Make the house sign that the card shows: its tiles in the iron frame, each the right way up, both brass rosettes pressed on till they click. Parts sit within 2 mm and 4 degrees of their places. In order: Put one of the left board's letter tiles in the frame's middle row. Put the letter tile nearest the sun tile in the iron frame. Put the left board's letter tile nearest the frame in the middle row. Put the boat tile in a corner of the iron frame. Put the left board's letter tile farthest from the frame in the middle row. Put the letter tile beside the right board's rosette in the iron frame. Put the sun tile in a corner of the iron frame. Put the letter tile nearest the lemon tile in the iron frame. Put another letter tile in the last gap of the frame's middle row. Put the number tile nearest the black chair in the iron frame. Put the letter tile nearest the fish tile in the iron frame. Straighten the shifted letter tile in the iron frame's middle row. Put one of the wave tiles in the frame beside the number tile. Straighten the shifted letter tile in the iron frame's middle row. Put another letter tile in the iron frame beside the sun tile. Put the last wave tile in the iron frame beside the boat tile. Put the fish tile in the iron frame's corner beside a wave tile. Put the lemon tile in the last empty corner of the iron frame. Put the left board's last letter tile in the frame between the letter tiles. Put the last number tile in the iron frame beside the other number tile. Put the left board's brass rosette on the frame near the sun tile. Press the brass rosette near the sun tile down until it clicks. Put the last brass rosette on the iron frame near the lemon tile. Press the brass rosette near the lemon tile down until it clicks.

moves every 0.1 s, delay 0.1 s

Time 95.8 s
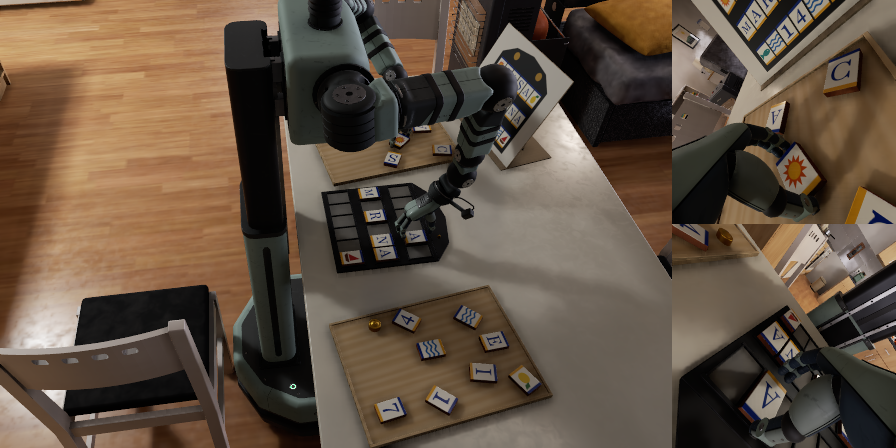C547 R556781514501600501401501485059t512503605i519575605m505575605r492536547e579665502 L553784613499600500438500421058t513496605i520426606m505424605r492466554e518698644

R508490468500502501500r500499505 Lt500497500i500505500m500505500
R512495456500503501500r500499505e505491481 Lt499500500i500501500m500501500
R514499447500504500500e504495485 Lt500494500i500502500m500502500r500500499
R515500442500504500500r500500502e502499492 Lt500488500i499505500m500504499r500500497
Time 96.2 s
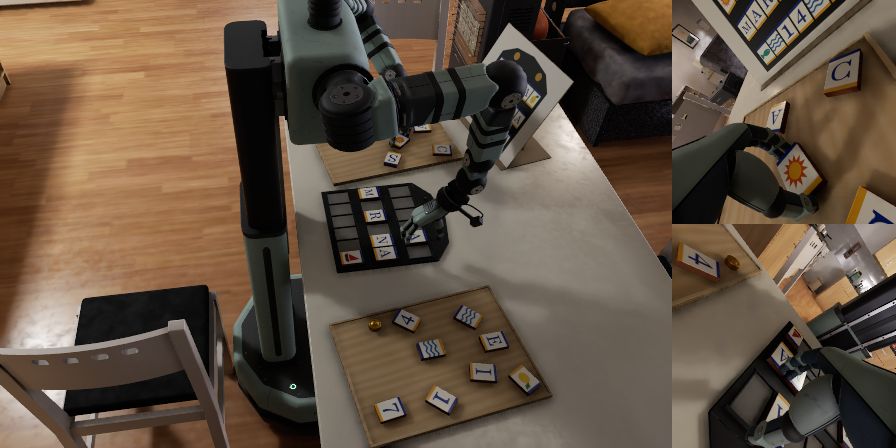C547 R559776501501600501401501488067t512499605i519579605m505579605r492534553e581659495 L553784613499600500438500421054t513495605i520429605m505428605r492466556e518698644

R516500441500504500500e501504496 L500498499t501485499i499507500m500506499
R516500442500504500500e503508490 L499494497e499504500
R516499443500504500500e504512484 L499489497t501485499i500508500m500507499r500500498e480517497
R515500445500503500500e504514482 L500486493500502500500t501486499r500500498e468527493
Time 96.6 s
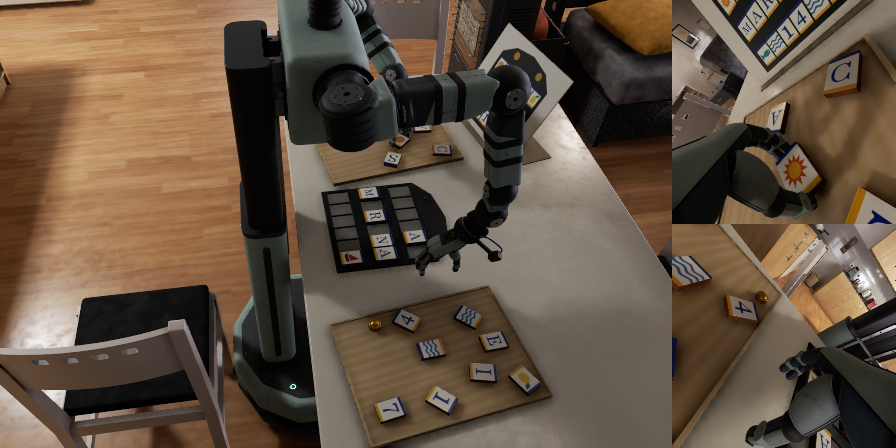C547 R566776477501600501400501494068t512499605i519579605m505579605r492534555e582660491 L553783612499600500438500421052t513493605i520429605m505429605r492466553e518698644

R513500447500503500500e503516479 L498487490501504500500r500500498e462531490
R514499447500504500500e503516473 L499488480501508499500r500500498e468527486
R515500445500504500500e502517465 L498490470502512499500e479522486
R516501442500504500500e499520460 L498493455503518499500r500500498e499517486
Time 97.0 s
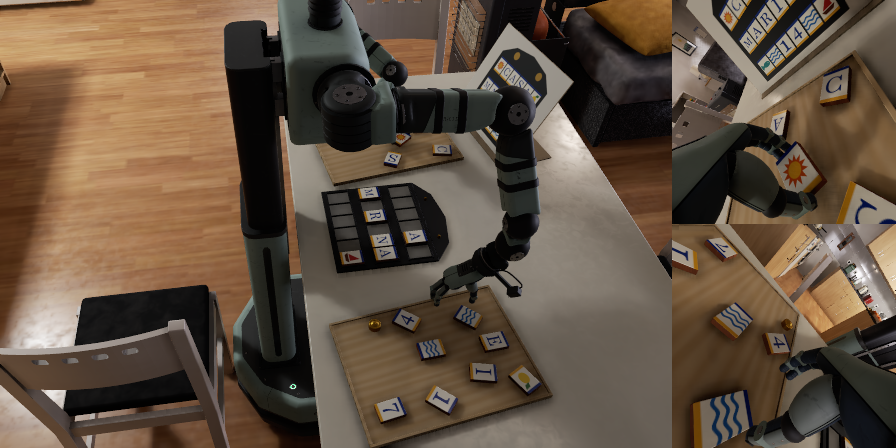C547 R572776455500600501400500499068t512499605i519579605m505579605r492534555e584666482 L552778608499600501433500425051t513493605i520429606m505429605r492466550e504709640

R516501441500504500500e496524458 L498496442504523500500e520513485
R514502448500504500500e492525458 L497498437504525499500e530514480
R512502454499503500500e489523456 L495499436503527499500r500499499e534517474
R509503464499503500500e487519460 L495501441503525499500e531517471
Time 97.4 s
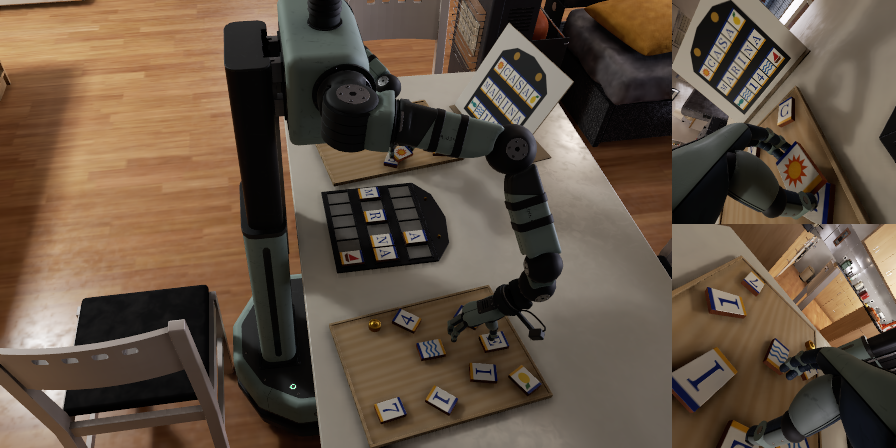C547 R579776431500600501400500505068t512499605i519579605m505579605r492534555e582675465 L551777586500600506414503448051t513493605i520429606m505429605r492466549e508716634

R507504474500502499500e486517466 L496502450503521499500e530512472
R504503484e488514475 L496504462502516499500e527507477
R502501491 L497505473501512499500r500499499e524502482
R501501497 L498506483501508500500e519500487
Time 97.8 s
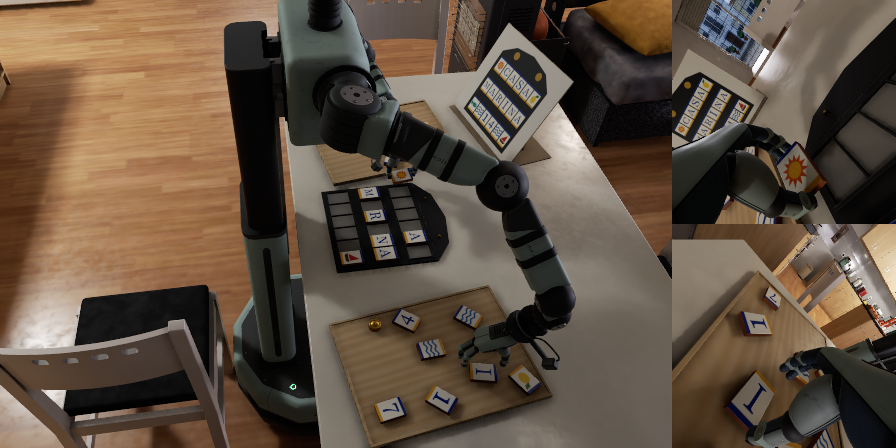C547 R582778419500600500400500508068t512499605i519579605m505579605r492534555e577683451 L550778565504599510403506478051t513493605i520429606m505429605r492465548e520721622

L499504491500504500500e514498492
L498503496
hold
L499500500500500500500
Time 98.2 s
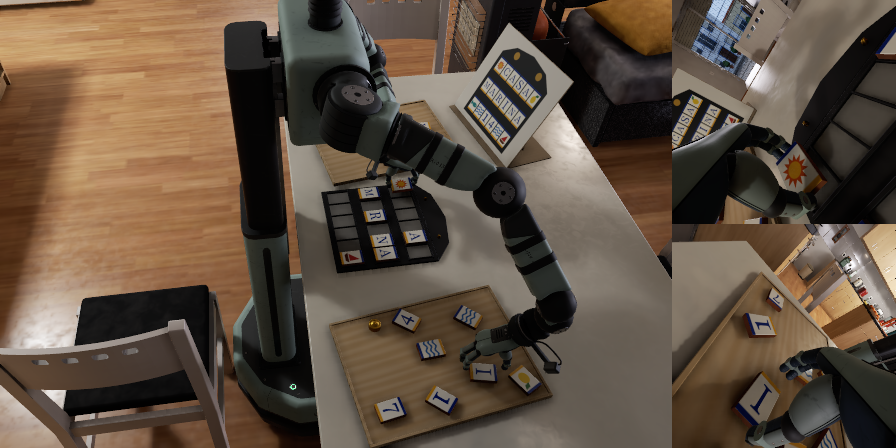C547 R583779418500600500400500508068t512499605i519579605m505579605r492534555e576684449 L549780559505599510401507485051t513493605i520429606m505429605r492464547e526721618

hold
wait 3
L499500501
R498498503 L499500502
hold
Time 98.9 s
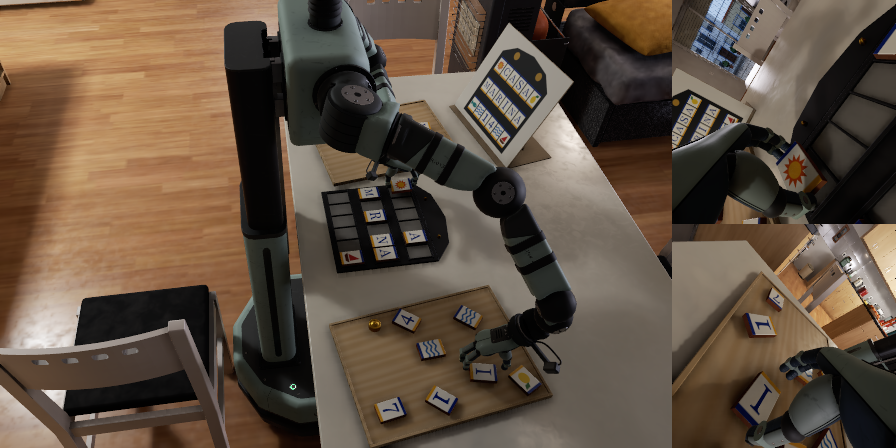C547 R583779418500600500400500508068t512499605i519579605m505579605r492534555e576684449 L549780559505599510401507485051t513493605i520429606m505429605r492464547e526721618

hold
hold
R498504500500501500500 L498501501498499499500t502486499
R498508499 L497504502497498498500
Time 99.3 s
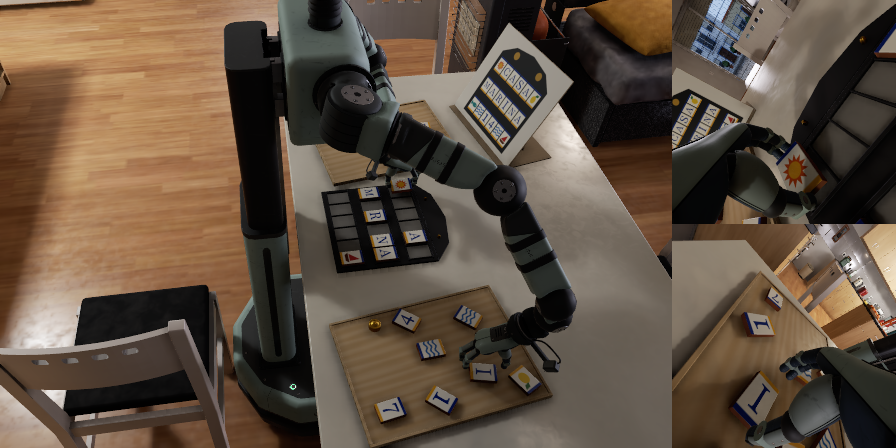C547 R583778418500600500400500508068t512499605i519579605m505579605r492534555e576683450 L549780559505599510401507486051t513493605i520429606m505429605r492464547e527721618

R498511499 L498506501
R499510499t500501500i500498500m500498500 L499506501
R499507500i500499500m500499500 L499505501
R499503501t500506501i500497501m500497500r500500499 L499504501
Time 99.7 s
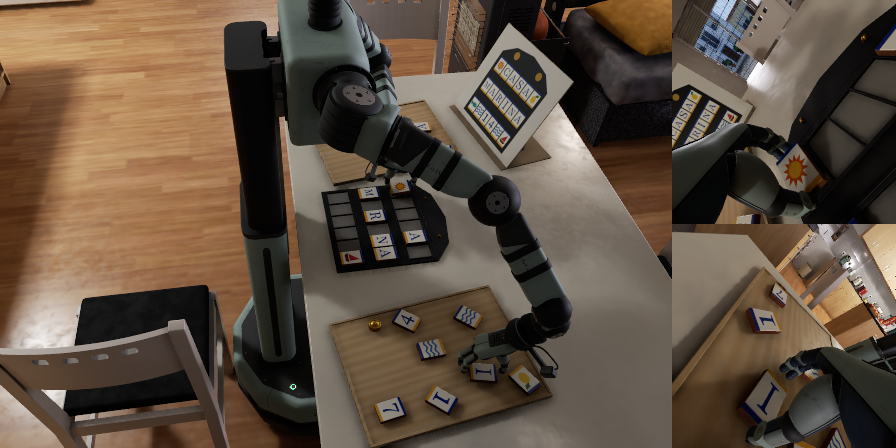C547 R582783418500600500400500509067t512499605i519579605m505579605r492534555e573687447 L549782559507599507402508484051t514493605i520429606m505429605r492464547e530720617

R499501502t500502500i501497500r500500501 L498502499
Rt500505500i501495500m500495500 L497501498499500500500
Rt500506500i500492500m500495500r500500501 L497501499497500502500
Rt500503500i500496500m500495500 L499502501494500503500
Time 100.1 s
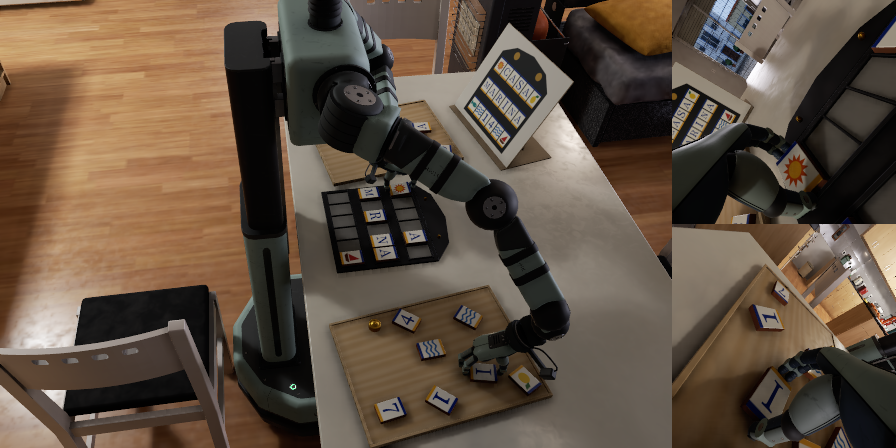C547 R582784418500600500400500509059t513503605i520575605m505576605r492534556e573688446 L549784559507600507402508484051t514493605i520429606m505429605r492464547e531720615

Rt500502500i500496500m500495500 L499502502493500504500e526481500
Ri500499500m500499500 L500501503494499504500t501490499i499507499m500506499
Rt500508500i500497500m500498500r500500498 L499500503t500497500i500502500m500502500
Rt501514499i499495500m500495499 Lt500499500i500499500m500499500
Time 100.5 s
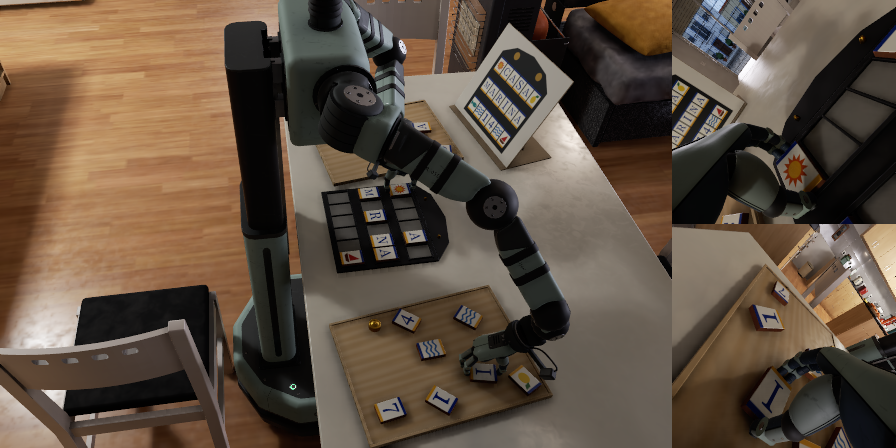C547 R582784418500600500400500509054t513505605i520571606m505571605r492534556e573688446 L549784559502600498401502483051t513493605i520429606m505429605r492464547e540714615

Rt501514499i499494500r500500497 Lt500500501
Rt501514499i499492500m500492499 Lt500501500i500499500m500499500
Ri500491499r500500498 Li500499500m500499500
Rr500500498 Lt500503500i500497500m500497500
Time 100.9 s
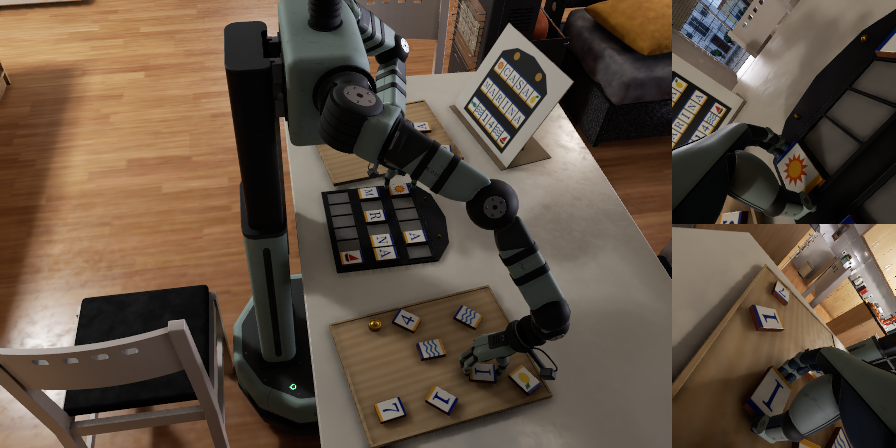C547 R582784418500600500400500509052t513507605i520571606m505571605r492534553e573688446 L549784559501600497401501483055t513494605i520427606m506427605r492464547e541713615

Rr500500498 Lt500503500i500497500
Li500498500r500501501
Rt501515499r500500498 Lr500501504
R498498500 Lr500502505
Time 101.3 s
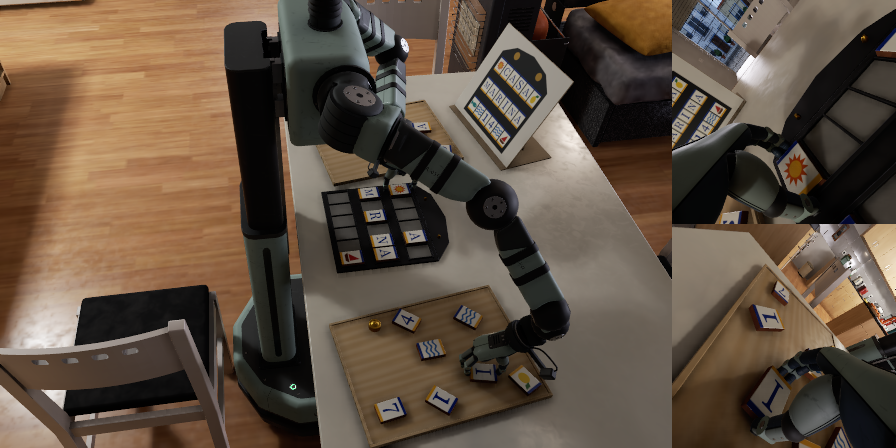C547 R582784418500600500400500509051t513507605i520570605m505571605r492534551e573688446 L549784559501600497401501483060t513497605i521424606m506424605r492465548e540713615

R499492500 Lt499501500r500502505
R499487502r500501498 L499499500t499503500i499497500m500497500r500501505
R496484507 L499494500
R493485512 L499488501
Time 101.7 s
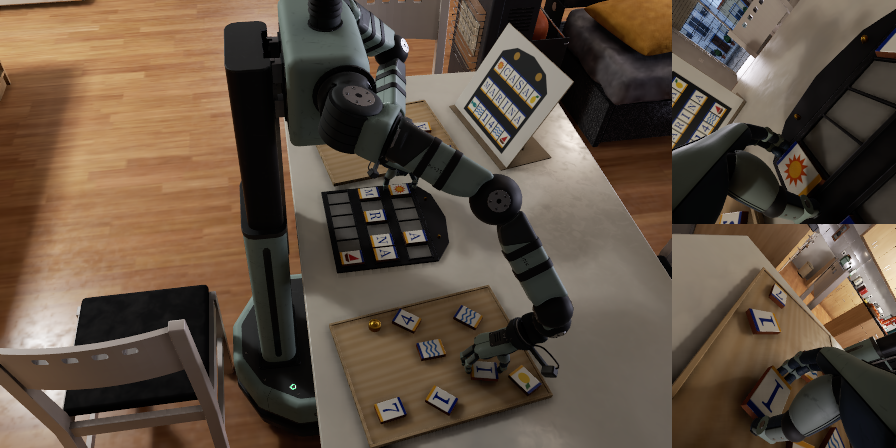C547 R582781418500600500400500509051t513507605i520570605m505571605r492534548e574686448 L549784559501600497401501483064t513499605i520422606m506422605r492467554e540713615

R489486521500500501500 L500484504
R484489531501499501500r500501499 L502485509500501500500
R478493542 L505487517e507481515
R475497548501499501500 L507490524500501500500e524467512
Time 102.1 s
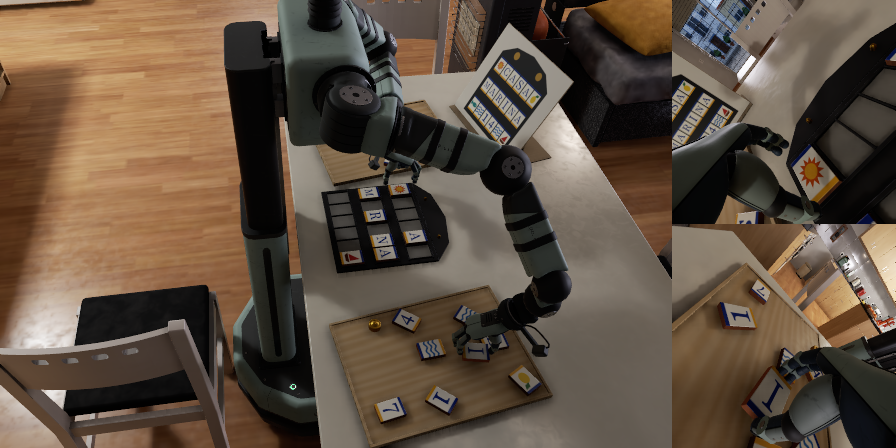C547 R578776428500600501400500508051t513507605i520570605m505571605r492535547e580681461 L549778562501600498401501483067t512500605i520421606m506421605r492467555e533714622

R479499542 L507494525500501500500e534463503
R484499531501499501500 L506498523e541463490
R487499523501499501500 L505499519e549459472
R487500521501499501500 L505499519e555451452
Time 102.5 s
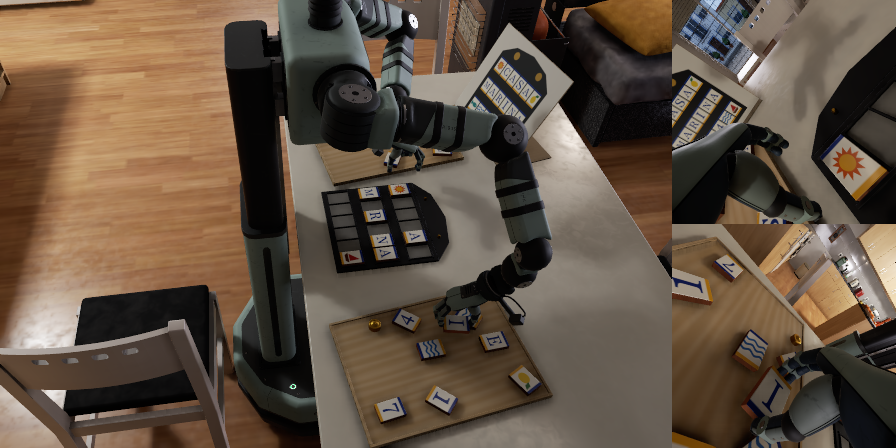C547 R570776444499600502400499506051t513507605i520570605m505571605r492536547e582679480 L552777571501600496401501485067t512500605i520421606m506421605r492467555e546700623

R487500522501499501500 L506499521502500500500e555446431
R486500526501499501500 L508499526e544443414
R486499527 L509499528502500500500e526454411
R485499528501498501500 L509498528e509471416
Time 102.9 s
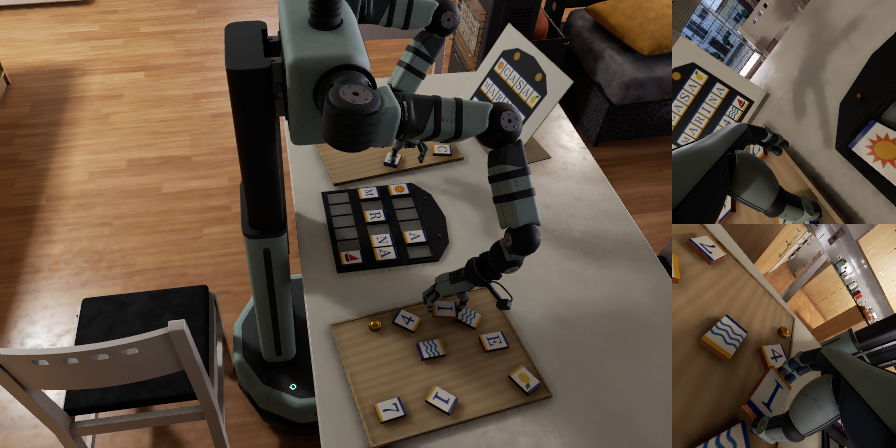C547 R565776454497600503400497505051t513507605i520570605m505571605r492536547e581678490 L555777580501600497401500486067t512500605i520421606m506421605r492467555e567679596

R486498527 L508497525501501500500e498488426
R487499525 L507498522501501500500e493498445
R488499523500499500500 L506499519e494504472
R488499523501498500500 L505500518500501500500e498507494
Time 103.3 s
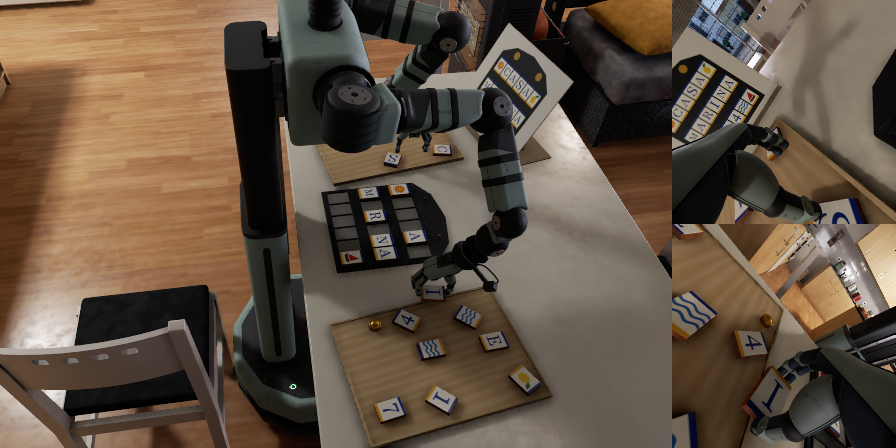C547 R560776465497600504400497503051t513507605i520570605m505571605r492536547e579677500 L558776590501600499401500487067t512500605i520421606m506421605r492467555e568672567

R488500523501498501500e495493514 L504500518e500510504
R487500526501498501500e497488512 L506499521499501500500e499516505
R483499534501498501500e496482514 L509499528e496524508
R478499543501497501500e493478515 L511499535500502501500e498523521
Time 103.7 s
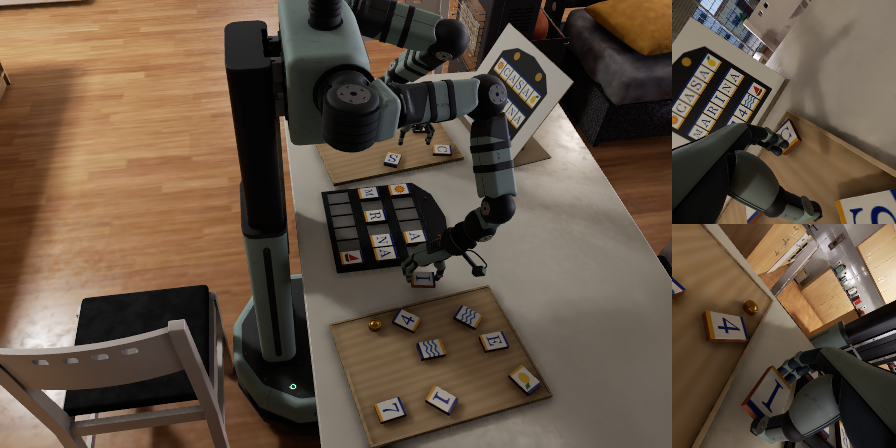C547 R555776476496600505400496500051t513507605i520570605m505571605r492536547e577674507 L561776599501600499401500488067t512500605i520421606m506421605r492467555e567676566

R474499550501496501500e494477515 L512499542500502501500e501513540
R473498554501495501500e495478511 L512499546500502500500e503504550
R472498556501495501500e496481507 L511500543
R472499555501495501500e496488506 L510501536500502500500
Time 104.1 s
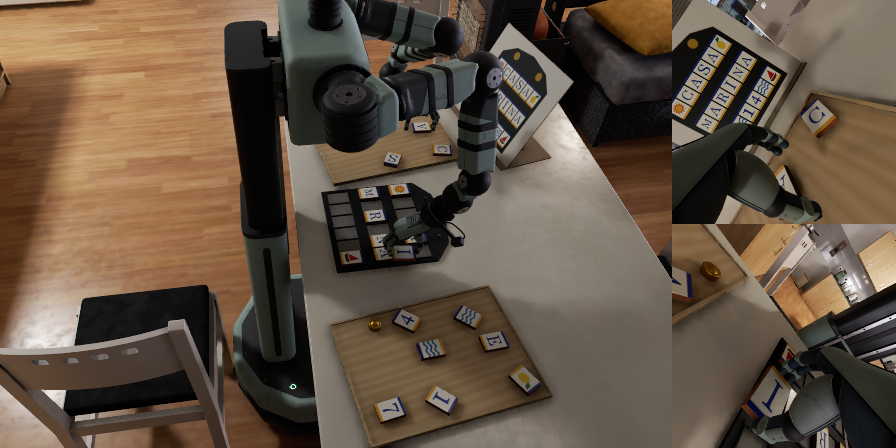C547 R545776497494600506400494494051t513507605i520570605m505571605r492536547e574665513 L567777617500600500400500491067t512500605i520421606m506421605r492467555e567682580

R475501548501495501500e497494505 L508501527
R479502541502496501500e499502502 L505502519
R484504531502497501500e499507502 L503501511
R488506523501497501500e500508502 L501501506
